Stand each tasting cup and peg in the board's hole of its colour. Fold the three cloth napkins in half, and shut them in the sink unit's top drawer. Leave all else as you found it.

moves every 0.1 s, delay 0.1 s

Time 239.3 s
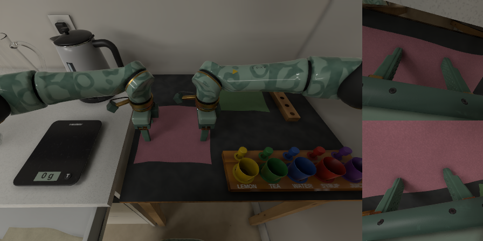C550 R520611332500600498499502600070e583538305 L472612332500600500498500600070e408546300 E500550

R500504500499500500490 L500503500500500500490
L500503500500500500490
R500503499
hold
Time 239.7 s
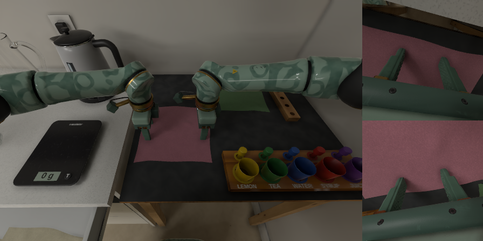C550 R520611332500600498499502600061e583538305 L472612332500600500498500600061e408546300 E500550

R500504499500500500490 L500504500500500500492
R500504499500500500490 L500503500
hold
R500503500
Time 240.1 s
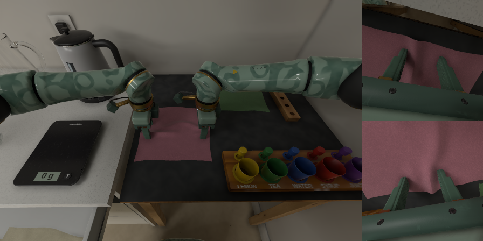C550 R520611332500600498499502600051e583538305 L472612332500600500498500600054e408546300 E500550

R500503500500500499492 L500503500500500500490
hold
hold
hold
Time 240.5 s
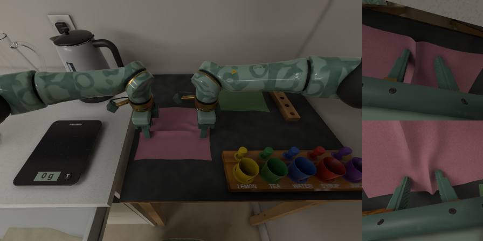C550 R520611332501600498499502600044e583538305 L472612332500600500498500600044e408546300 E500550

R500504500500500500490 L500503500500500500490
hold
hold
R500503500
R500503500500500500490 L500503500500500500490
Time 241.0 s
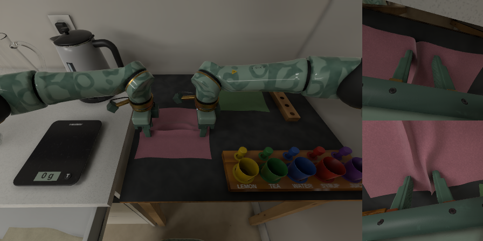C550 R520611332501600498499502600035e583538305 L472612332500600500499500600035e408546300 E500550

hold
hold
R501504500
R501504500500500500490 L500503500500500500491
R500503500500500500490
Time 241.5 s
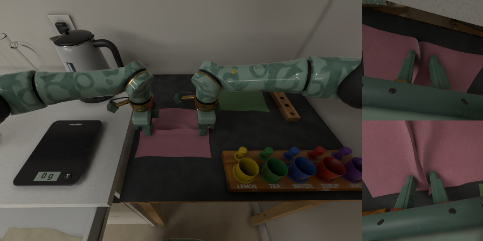C550 R520611332500600498499502600026e583538305 L473612332500600500499500600026e408546300 E500550

hold
R500504501
R500504501500499500492 L500504500500500500491
R500503501
L499503501
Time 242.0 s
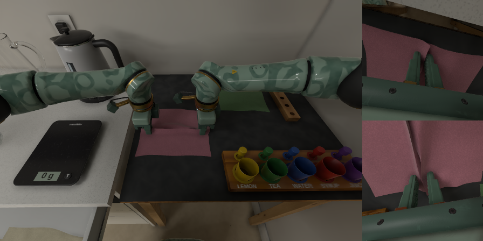C550 R520611332501600498499502600013e583538305 L473612332500600500499500600009e408546300 E500550

hold
R501504502
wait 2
R501503502
hold
R500504502500500500495 L499504501
hold
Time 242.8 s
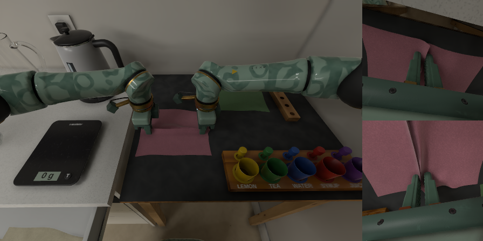C550 R520611331500600498499502600009e583538305 L473612332500600500499500600009e408546300 E500550

hold
R501503502 L499503502
hold
hold
R501504502501500500490
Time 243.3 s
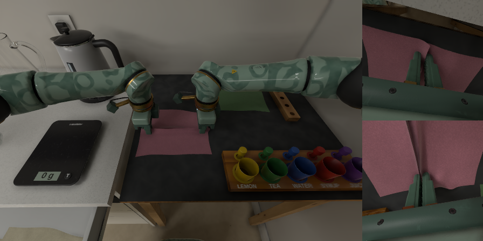C550 R520611332500600497499503600003e583538305 L473612332500600500499500600009e408546300 E500550

hold
hold
R501503502 L499504501
hold
hold
R500504502 L499503502
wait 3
R501503502
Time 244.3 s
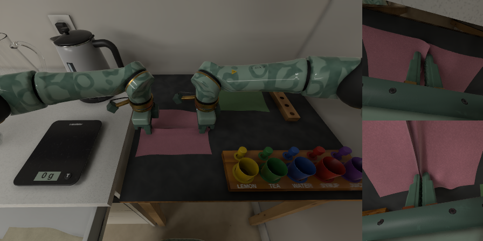C550 R520611332501600498499502600003e583538305 L473612332500600500499500600009e408546300 E500550

hold
hold
L499504501
R500504501
L499503501
hold
hold
hold
R501503502
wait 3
R500504501
L499504502
hold
hold
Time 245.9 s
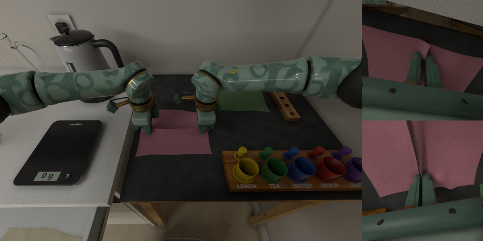C550 R520611332501600498499502600003e583538306 L472612332500600500499500600009e408546300 E500550

L499503501
hold
hold
R500503501
hold
hold
hold
hold
hold
R500504501
hold
L499504502
hold
R500503501
L499503501
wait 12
L500500501
hold
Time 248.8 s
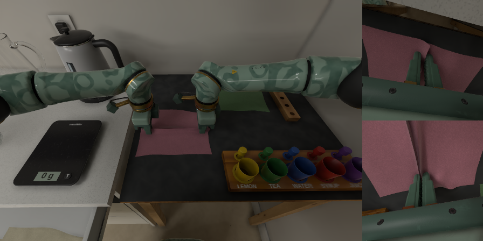C550 R520611331501600498499502600003e583538305 L472612332500600500499500600008e408546300 E500550

L500501500500500500495
L500500500
hold
hold
L500500500500500500512
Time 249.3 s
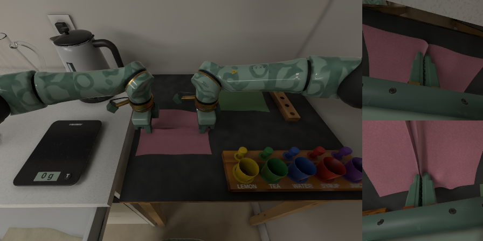C550 R520611331501600498499502600003e583538305 L473611332500600500499500600002e408546300 E500550

hold
hold
hold
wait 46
L500500500500500500493
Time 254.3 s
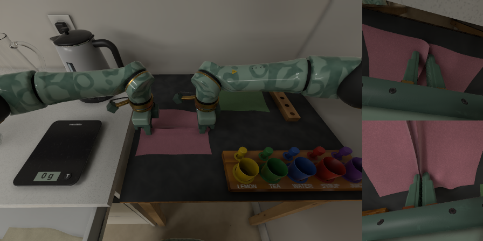C550 R520611331501600498499502600003e583538305 L473611332500600500499500600014e408546300 E500550

L500500500500500500493
L500500500500500500495
hold
hold
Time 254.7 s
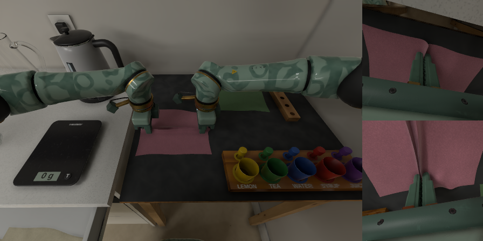C550 R520611331501600498499502600003e583538305 L473611331500600500499500600002e408546300 E500550

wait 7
L500501501
hold
hold
R500500501 L500499502
R500496501 L500496502
R500490501 L500490500
R500484499 L500485499
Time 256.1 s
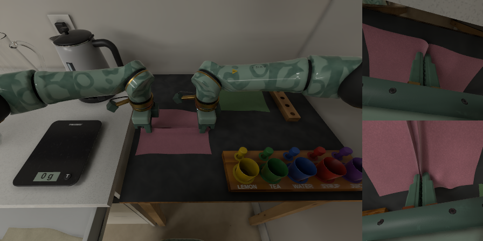C550 R520611331501600498499502600003e583537305 L473611332500600500499500600002e408545299 E500550

R500482499 L500483499
R501482500500501500500 L500482500
R501483500 L500482500
R500482500 L500482499
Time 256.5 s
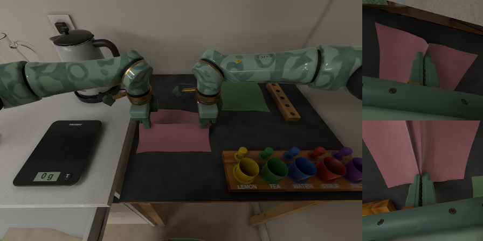C550 R520602332500600499499501600003e584532304 L473603332500600500499500600002e408540300 E500550

R500482499 L500483499
R500483499 L500483499
R500484500 L500483499
R500483500 L500483500
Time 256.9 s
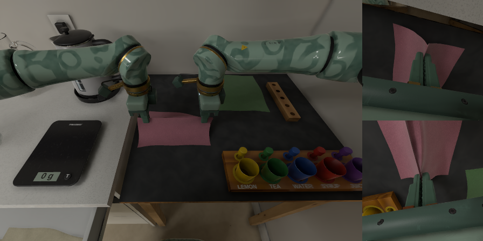C550 R520596332500600498499502600003e585528304 L473596332500600500499500600002e407537300 E500550

R500482499 L500482500
R500482500 L500482499
R500483500 L500483499
R500483499501500500500 L500483499
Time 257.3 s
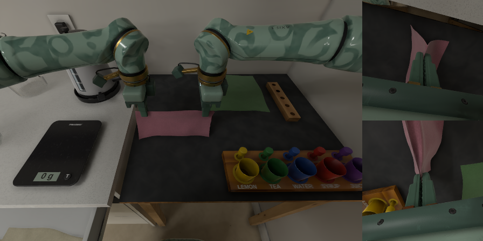C550 R520588332500600498499502600003e585524303 L472588332500600500499500600002e407532299 E500550

R500483499 L500482500
R501482500 L500483499
R501482500 L500483499
R500483500 L500483499
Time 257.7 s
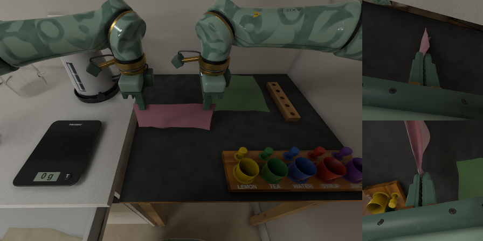C550 R520580332500600499499501600003e585519302 L472581332500600500499500600002e408528299 E500550

R500483499 L500482500
R500483499 L500482500
R500482500 L500482499
R500483500 L500483499
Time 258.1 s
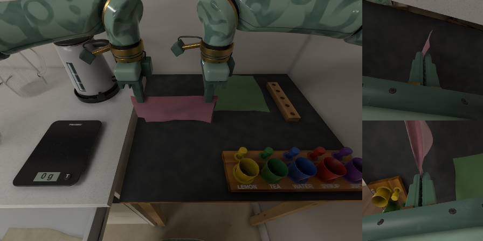C550 R520573332500600499499501600003e585515301 L473573332500600500499500600002e408523299 E500550

R500484500 L500484500
R500485499 L500485500500500499500
R500488499501500500500 L500489499
R500493499 L500493499
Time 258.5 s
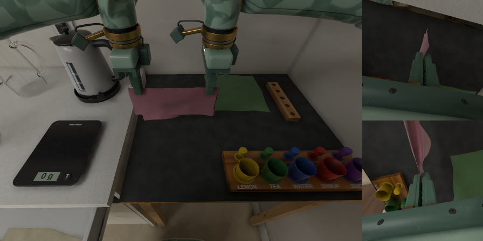C550 R520565332500600500499500600003e584510300 L472565332500600500499500600002e408519298 E500550

L500496499
R500498500
R500499500
hold
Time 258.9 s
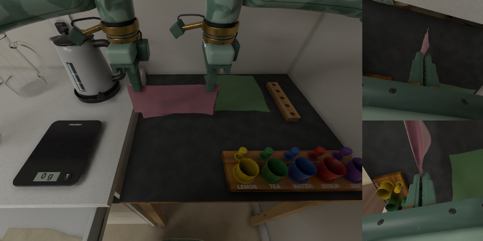C550 R520564332500600500499500600003e584510300 L473564332500600500499500600002e408518298 E500550

hold
hold
hold
L500499499
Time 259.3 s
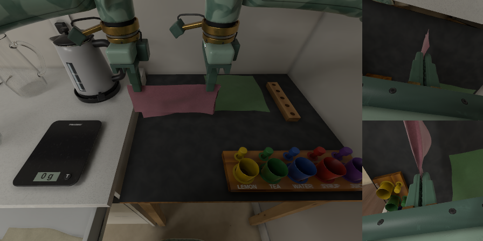C550 R520564332500600500499500600003e584510300 L473564332500600500499500600002e408518298 E500550

hold
hold
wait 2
B500500502
B499501509
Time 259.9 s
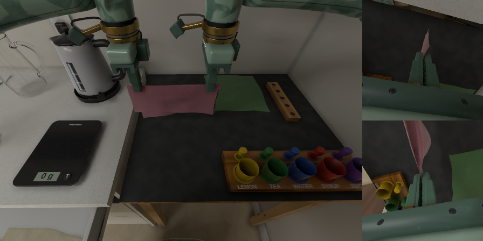C550 R520564332500600500499500600003e584510300 L473564332500600500499500600002e408518298 E500550

B497502518
B495502527
B494503536
B493503545
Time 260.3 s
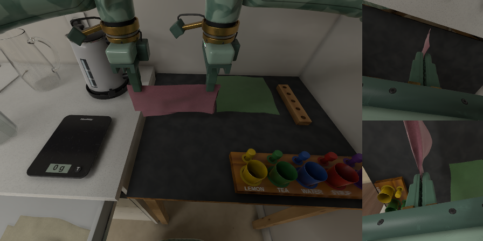C550 R520564332500600500499500600003e584510300 L472564332500600500499500600002e408518298 E500550

B492504552
B491505559
B490505565
B489505570
